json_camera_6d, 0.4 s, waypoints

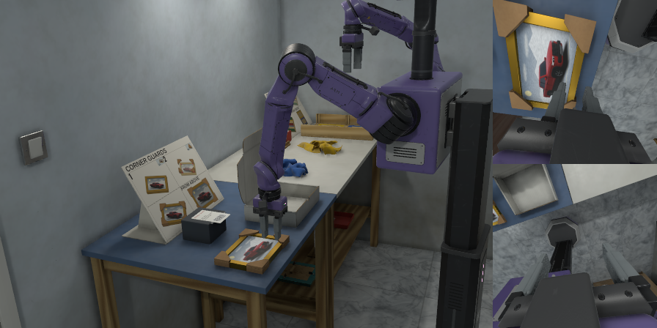R 393 -359 1813, 5 95 31, 53 -29 80, 94. L 77 217 1509, 5 95 31, 90 9 -43, 32. Base. Camera 757, -5 -95 -31
{"right": {"position": [0.393, -0.359, 1.813], "rotation": [-0.845, -0.123, 0.520, 0.532, -0.289, 0.796], "gripper": 0.094}, "left": {"position": [0.077, 0.217, 1.509], "rotation": [0.434, -0.298, 0.850, 0.899, 0.088, -0.429], "gripper": 0.032}, "base": [0.000, 0.000, 0.000]}

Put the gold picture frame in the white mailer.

{"right": {"position": [0.393, -0.359, 1.813], "rotation": [-0.845, -0.123, 0.520, 0.532, -0.288, 0.796], "gripper": 0.094}, "left": {"position": [0.079, 0.269, 1.528], "rotation": [0.434, -0.300, 0.849, 0.899, 0.087, -0.428], "gripper": 0.032}, "base": [0.000, 0.000, 0.000]}
